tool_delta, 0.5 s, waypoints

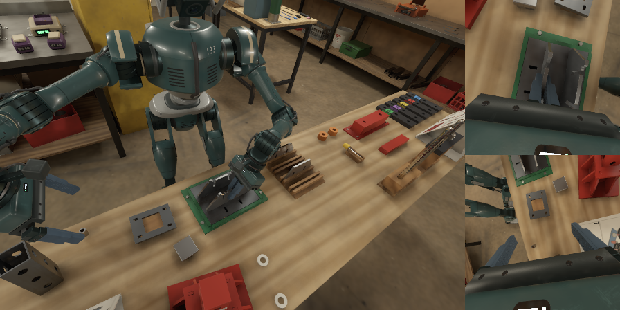R -282 440 231, 42 87 24, 48 1 -88, 110. L 54 601 405, -42 86 -28, -54 0 84, 6. Base. Camera 651, 7 72 69, 99 -10 0

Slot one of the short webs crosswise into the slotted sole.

R500500500 L499500502500500500522 B500500500
